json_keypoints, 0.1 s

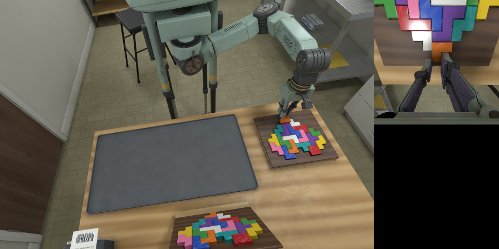R 524 336 50, 0 0 -100, -2 -100 0, 16. Base. Camera 942 -56 704, -56 0 -83, 14 98 -10
{"arm": {"points": [523.7, 336.2, 169.9, 523.9, 354.1, 49.9, 523.3, 317.9, 49.9]}, "base": [0.0, 0.0, 0.000]}

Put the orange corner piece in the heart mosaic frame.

{"arm": {"points": [523.8, 336.1, 163.9, 523.9, 350.6, 43.9, 523.4, 321.3, 43.9]}, "base": [-0.1, 0.0, 0.000]}
